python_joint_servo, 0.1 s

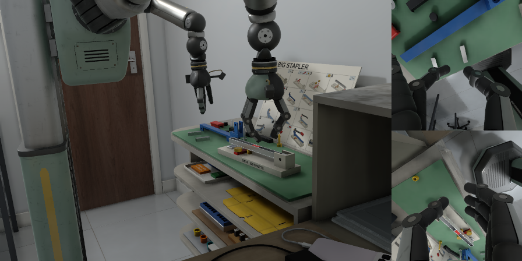R joints 118 51 -129 125 -67 5 -7, 425 -265 944, -1 0 -100, -97 23 1, 26, tips 0 -23 145, 23 21 147, 0 21 147, -23 21 147. L joints 110 57 -126 125 -66 -3 -138, 421 276 908, 3 -3 -100, -39 -92 2, 22, tips 0 21 145, 23 -98 133, 0 -19 147, -23 -101 131. Torso joints 754. Base. Camera 30 -1125 1203, 24 94 -25, 96 -26 -6
right.servo_j([2.062, 0.886, -2.255, 2.190, -1.164, 0.088, -0.121])
right.gripper.move(0.026)
right.move_thumb(0.000, -0.023, 0.145)
right.move_index(0.023, 0.021, 0.147)
right.move_middle(0.000, 0.021, 0.147)
right.move_ring(-0.023, 0.021, 0.147)
left.servo_j([1.920, 0.989, -2.196, 2.190, -1.150, -0.046, -2.407])
left.gripper.move(0.022)
left.move_thumb(0.000, 0.021, 0.145)
left.move_index(0.023, -0.098, 0.133)
left.move_middle(0.000, -0.019, 0.147)
left.move_ring(-0.023, -0.101, 0.131)
torso.move(0.754)
base.move(0.000, 0.000, 0.000)

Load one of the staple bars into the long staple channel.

right.servo_j([2.062, 0.885, -2.255, 2.189, -1.164, 0.088, -0.121])
right.gripper.move(0.025)
right.move_index(0.023, 0.020, 0.147)
right.move_ring(-0.023, 0.020, 0.147)
left.servo_j([1.906, 1.108, -2.237, 2.154, -1.179, -0.094, -2.428])
left.move_thumb(0.000, 0.020, 0.145)
left.move_index(0.023, -0.102, 0.130)
left.move_middle(0.000, -0.019, 0.146)
left.move_ring(-0.023, -0.103, 0.129)
